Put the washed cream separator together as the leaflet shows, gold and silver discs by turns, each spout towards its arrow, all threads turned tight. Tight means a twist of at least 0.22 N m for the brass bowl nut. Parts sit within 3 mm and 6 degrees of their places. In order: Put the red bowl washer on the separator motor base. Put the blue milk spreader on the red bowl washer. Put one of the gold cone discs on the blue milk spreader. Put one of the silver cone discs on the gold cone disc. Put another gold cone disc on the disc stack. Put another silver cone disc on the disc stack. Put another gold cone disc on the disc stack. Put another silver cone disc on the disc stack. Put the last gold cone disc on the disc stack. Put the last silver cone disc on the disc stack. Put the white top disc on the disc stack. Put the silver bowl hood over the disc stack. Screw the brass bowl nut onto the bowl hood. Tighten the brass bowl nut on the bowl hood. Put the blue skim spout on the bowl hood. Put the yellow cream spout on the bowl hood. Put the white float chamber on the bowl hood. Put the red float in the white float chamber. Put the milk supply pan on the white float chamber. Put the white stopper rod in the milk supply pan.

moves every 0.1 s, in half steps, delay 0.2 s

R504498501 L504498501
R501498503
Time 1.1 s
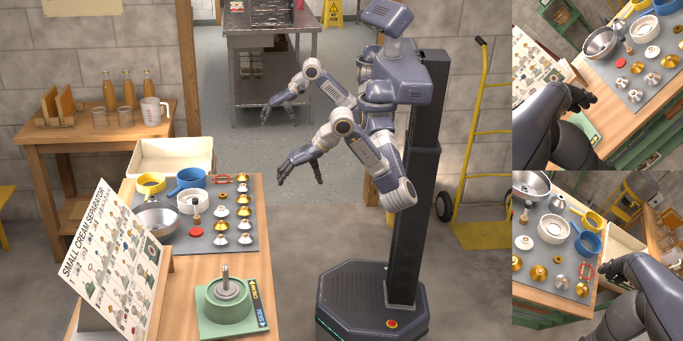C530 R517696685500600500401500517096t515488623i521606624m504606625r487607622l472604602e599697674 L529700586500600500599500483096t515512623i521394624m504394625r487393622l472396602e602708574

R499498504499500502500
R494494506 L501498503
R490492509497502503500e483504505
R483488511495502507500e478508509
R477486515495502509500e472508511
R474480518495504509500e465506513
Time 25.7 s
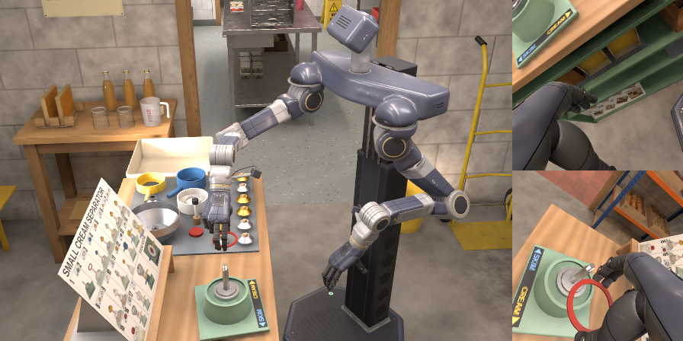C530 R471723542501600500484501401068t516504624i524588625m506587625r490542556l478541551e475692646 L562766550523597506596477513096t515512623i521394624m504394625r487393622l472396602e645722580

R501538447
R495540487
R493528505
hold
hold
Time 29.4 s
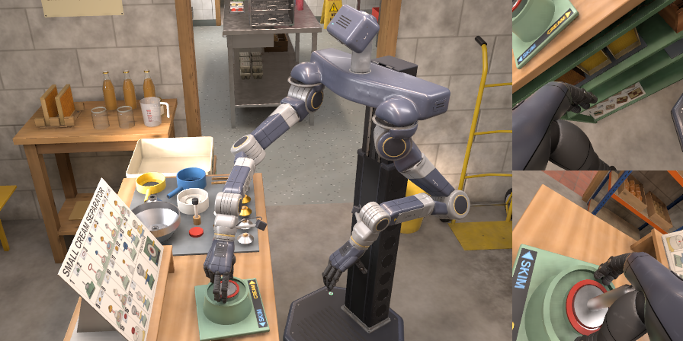C530 R472752525500600501477501403082t515498624i524595625m506594625r490542558l478541552e489696628 L562766550523597506596477513096t515512623i521394624m504394625r487393622l472396602e645722580

Rr500501503
Rr500500502l500500502
R501496504r500500502
R501480504
R500460502r500499501l501500502
R500432502r500499501
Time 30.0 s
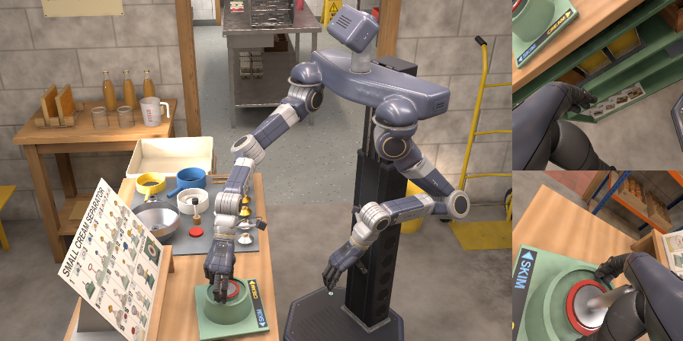C530 R472752525500600501477501403084t515497624i524596625m506596625r490541564l478540557e489696628 L562766550523597506596477513096t515512623i521394624m504394625r487393622l472396602e645722580

R503416503r500499501
R503408503
R502412502e485456495
R500428502
R499448504
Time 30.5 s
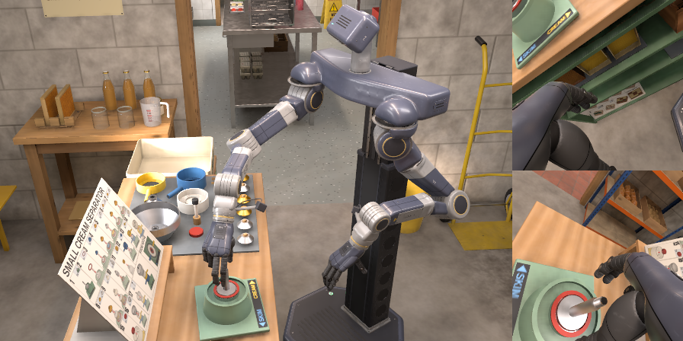C530 R472734525500600500477500403084t515497624i524596625m506596625r490540566l479539559e485690628 L562766550523597506596477513096t515512623i521394624m504394625r487393622l472396602e645722580

R502472502500500500500
R502490502
hold
hold
hold
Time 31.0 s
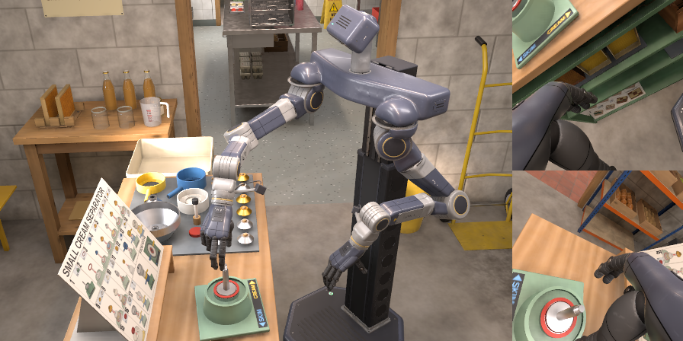C530 R472722525500600500477500403084t515497624i524596625m506596625r490540566l479539559e483684628 L562766550523597506596477513096t515512623i521394624m504394625r487393622l472396602e645722580

R495484515t500505500i500496500m500496500
R485472531500504500500t500513500i500488500m500488500
R466472560500508500500t500513500i500488500m500488500
R450480587500510500500t500512500i500489500m500488500
R440492606498512500500t500504500i500499500m500498500e458522591
R437498611500512500500i500498500m500498500e464522597
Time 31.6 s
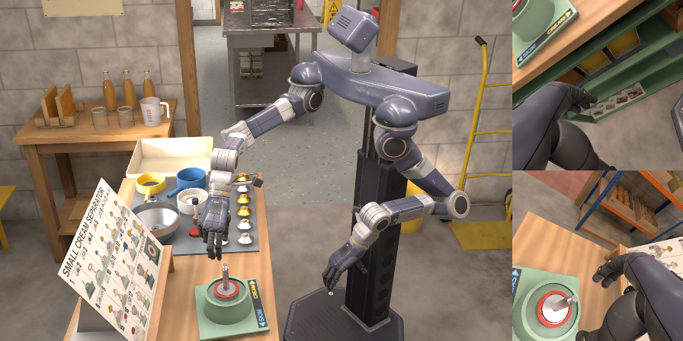C530 R468718532499600501474500403063t515508624i524585625m506586625r490540566l479539559e479684633 L562766550523597506596477513096t515512623i521394624m504394625r487393622l472396602e645722580

R436506613500512498500t500501500i500498500m500498500e475526595
R437508611500512498500t501506500i500495500m500495500r500501498l500500499e484526593
R439510611502514500500t500501500i500499500m500499500r500501500l500499500e492526590
R439512611502514500500t500506500i500497500m500497500r500500499l500500499e500524586
R437514611500512500500t500499500i500501500m500501500r500500501l500500501e504522583
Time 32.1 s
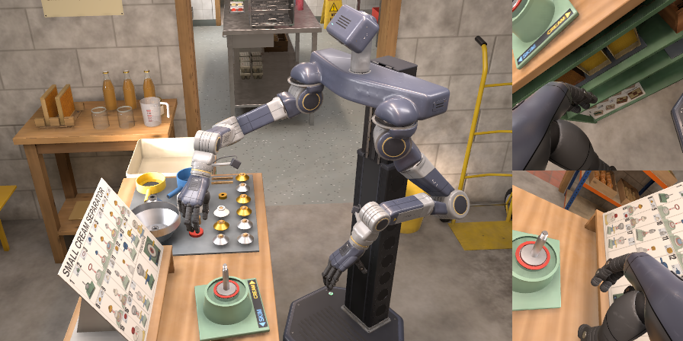C530 R451718561500600499463499407051t515514624i524579626m506580625r490540565l479540559e471691659 L562766550523597506596477513096t515512623i521394624m504394625r487393622l472396602e645722580

R437516609500512498500
R439520610500512498500r500500501
R439520610500512500500
R440520608502512500500e519514564
R438522607502512500500e518508557
